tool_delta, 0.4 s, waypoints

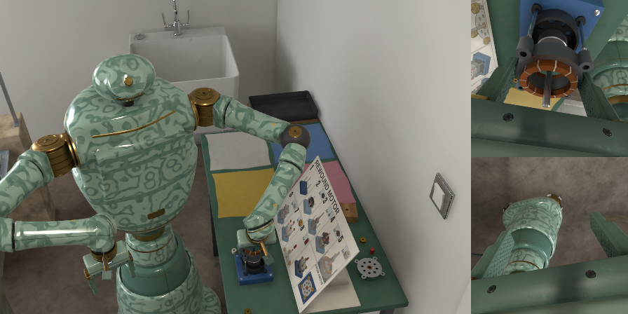R -368 1145 861, 1 100 1, -87 1 -50, 98. L 29 1221 1036, -6 93 37, -99 -1 -15, 76. Base. Camera 1335, -2 63 77, 100 2 0

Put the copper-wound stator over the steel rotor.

R500500500 L503500507500500500490 B500500500
